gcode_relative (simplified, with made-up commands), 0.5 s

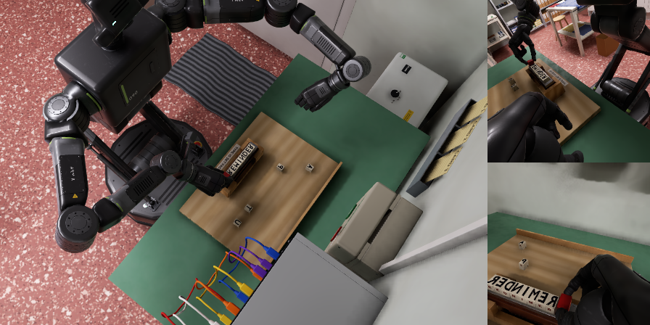R 427 -35 911, 10 53 -84, 99 0 12, 8, tips 15 30 124, 15 63 125, 7 45 63, -10 44 56, -22 42 50. L 476 331 942, -29 9 -95, 31 95 0, 19, tips 14 -23 124, 15 -71 126, 7 -43 74, -10 -40 66, -22 -39 59. Base. Camera 724 -405 2246, -19 31 -93, 80 60 3

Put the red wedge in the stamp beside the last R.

T1 G91 G1 X-1.0 Y0.1 Z-5.8 A0.2 B0.3 C-0.2 S0.0
T2 G91 G1 X0.0 Y0.0 Z0.0 A0.0 B0.0 C0.0 S19.3
